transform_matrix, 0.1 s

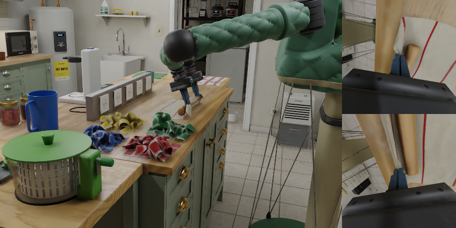R 583 -63 976, -34 0 -94, 94 0 -34, 2. L 586 124 976, -34 0 -94, 94 0 -34, 2. Base. Camera 139 1725 1400, 30 -91 -28, -95 -32 2
right matrix: 0.000 0.941 -0.340 0.583 1.000 0.000 0.000 -0.063 0.000 -0.340 -0.941 0.976; gripper: 0.002
left matrix: -0.001 0.940 -0.340 0.586 1.000 0.002 0.001 0.124 0.001 -0.340 -0.940 0.976; gripper: 0.002
base: 0.000 0.000 0.000

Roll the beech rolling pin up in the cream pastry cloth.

right matrix: 0.000 0.907 -0.422 0.594 1.000 0.000 0.000 -0.063 0.000 -0.422 -0.907 0.978; gripper: 0.000
left matrix: -0.001 0.907 -0.422 0.596 1.000 0.001 0.000 0.124 0.001 -0.422 -0.907 0.978; gripper: 0.000
